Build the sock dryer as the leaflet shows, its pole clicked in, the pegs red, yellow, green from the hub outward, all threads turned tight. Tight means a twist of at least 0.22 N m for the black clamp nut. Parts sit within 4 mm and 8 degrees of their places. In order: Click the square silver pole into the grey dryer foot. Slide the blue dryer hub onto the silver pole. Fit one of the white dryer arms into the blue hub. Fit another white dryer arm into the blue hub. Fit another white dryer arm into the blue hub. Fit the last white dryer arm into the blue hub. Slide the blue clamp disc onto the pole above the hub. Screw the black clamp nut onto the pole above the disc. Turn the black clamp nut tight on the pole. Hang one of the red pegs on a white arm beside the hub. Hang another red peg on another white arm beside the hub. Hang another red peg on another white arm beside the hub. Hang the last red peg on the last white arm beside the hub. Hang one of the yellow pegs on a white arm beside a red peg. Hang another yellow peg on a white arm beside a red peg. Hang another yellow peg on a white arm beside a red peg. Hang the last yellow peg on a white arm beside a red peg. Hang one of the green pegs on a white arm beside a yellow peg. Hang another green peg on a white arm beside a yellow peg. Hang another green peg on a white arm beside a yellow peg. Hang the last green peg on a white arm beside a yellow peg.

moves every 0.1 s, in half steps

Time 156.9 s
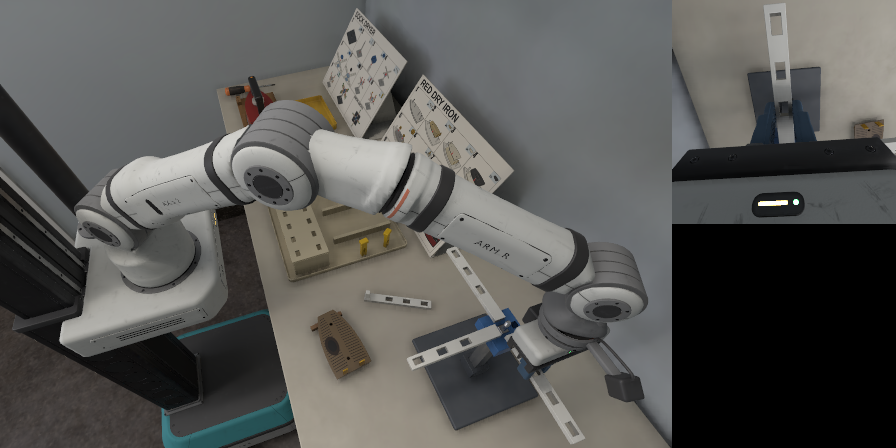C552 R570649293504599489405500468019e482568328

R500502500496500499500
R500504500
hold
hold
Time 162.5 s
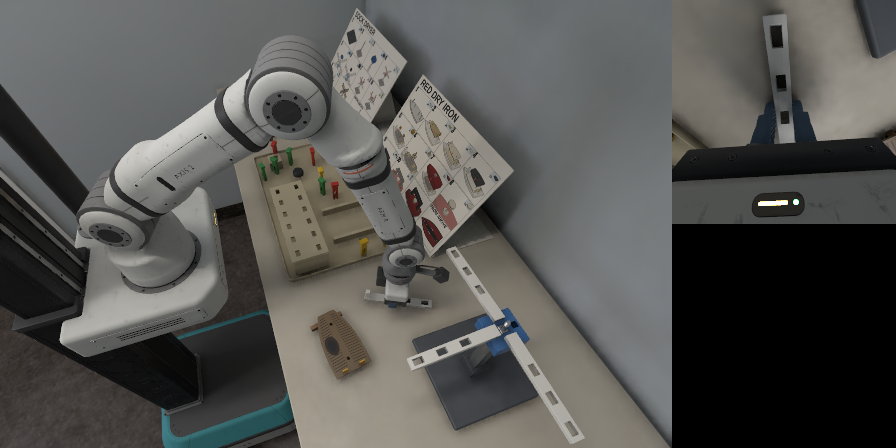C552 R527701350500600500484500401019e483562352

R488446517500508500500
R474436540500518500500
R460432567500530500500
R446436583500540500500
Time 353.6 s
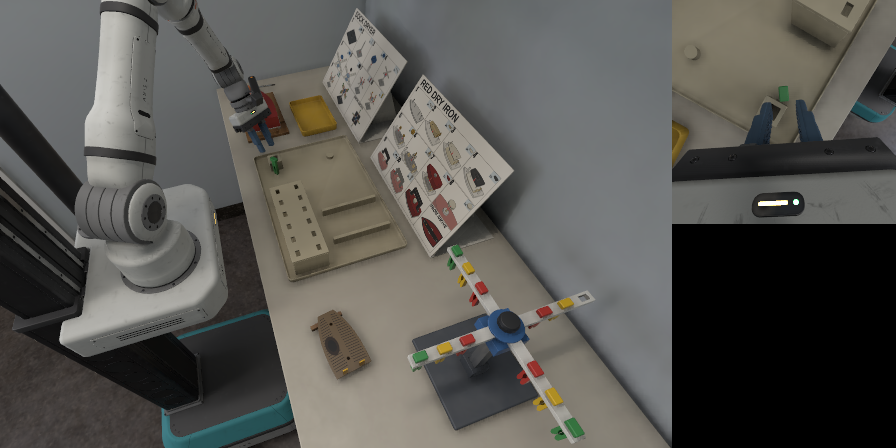C552 R441679467532591475439500421028e413551428

R502502501
R503510499502502501500
R506520496
R509532492500504500500
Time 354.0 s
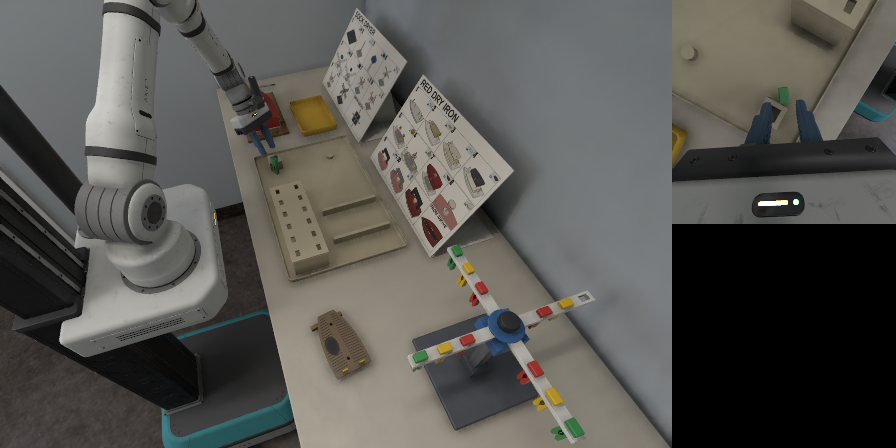C552 R442682467532591475438500422028e413552429

R514540490
R513534492
R509524492
R503510497
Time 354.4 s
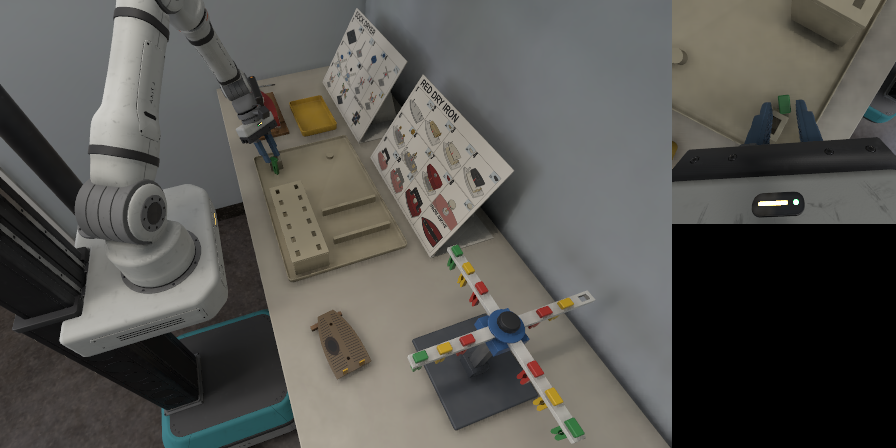C552 R444688465532591474437500422028e415556432

hold
hold
R500500500500500500472
hold
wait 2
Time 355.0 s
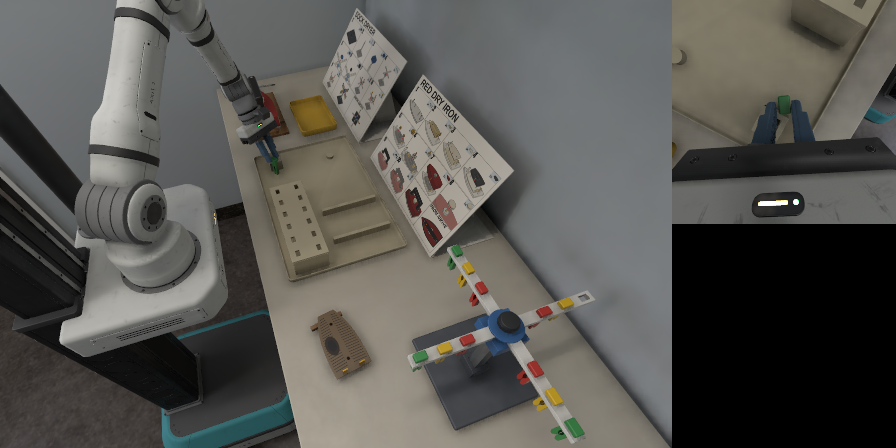C552 R444688465532591474437500422014e416556432

hold
hold
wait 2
R505486498
R516474491500498500500
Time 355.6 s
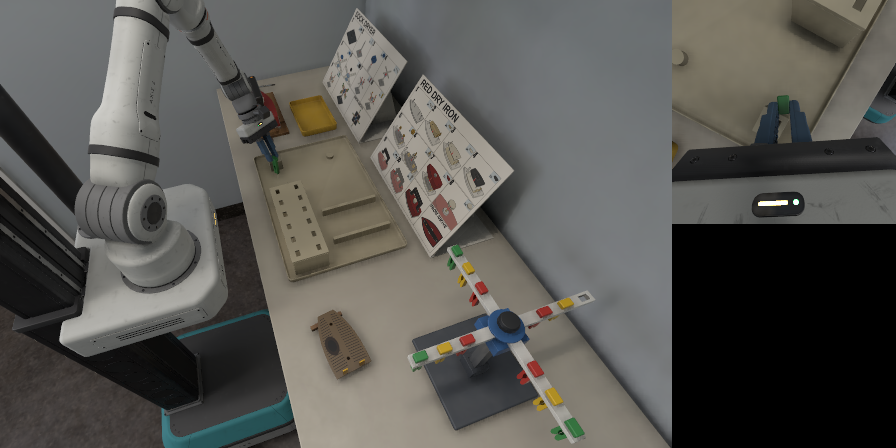C552 R444688465532591474437500422013e416556431

R544464475501494503500
R576462458501488503500
R599462445501486503500
R608464437499484502500
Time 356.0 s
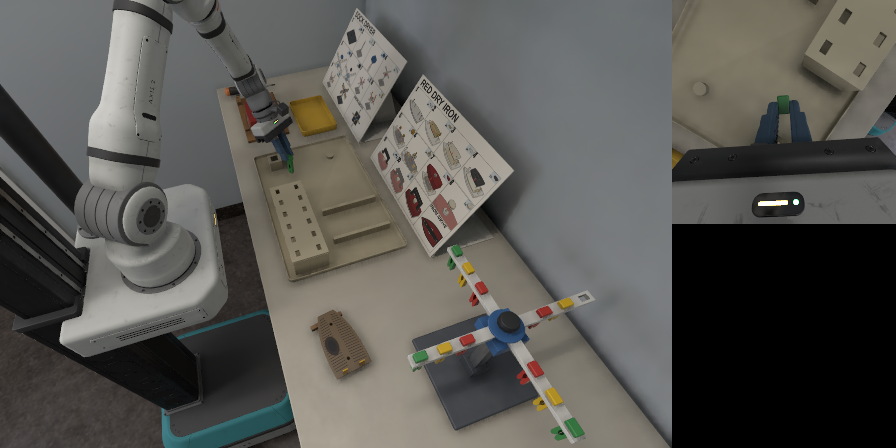C552 R460679456532592478444500417013e423548423

R609464434499482502500
R609464429501482503500
R604464424502482501500
R598464417500482500500
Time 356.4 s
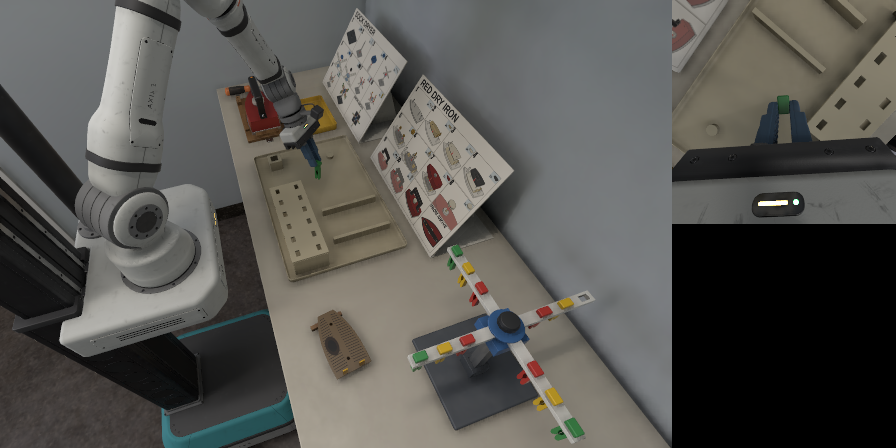C552 R482672440533593483455500411013e433541409

R593462413500482500500
R590462408500484500500
R586464403502484501500
R584466402500484500500
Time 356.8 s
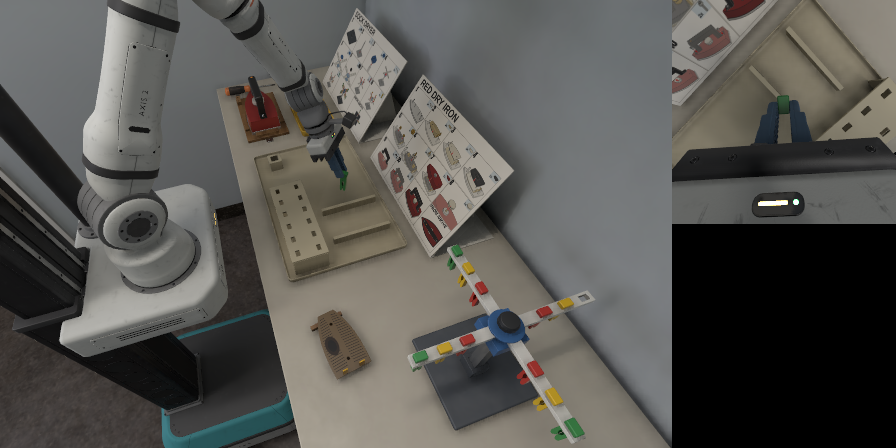C552 R500665420534593488466500406013e439535393

R585464404500482500500
R587464407500482500500
R587462407500484500500
R589462408500484500500
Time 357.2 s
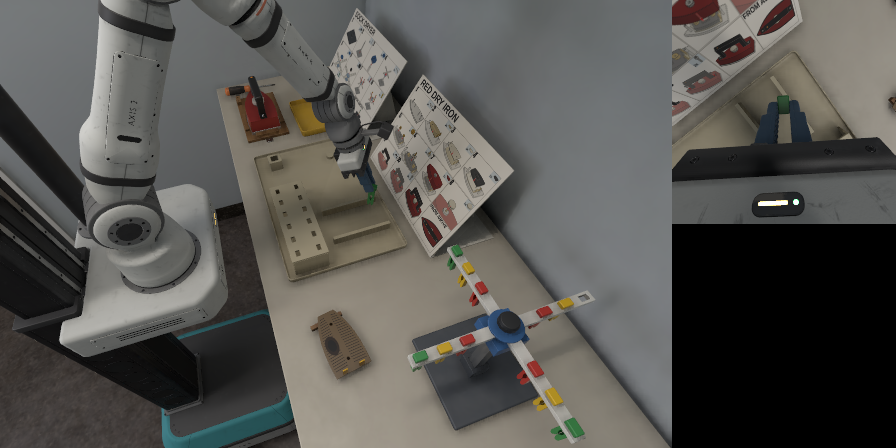C552 R517657401535593492478500402013e443532379

R592462409500482500500
R594464410500482500500
R594464411501482498500
R593462413499482497500
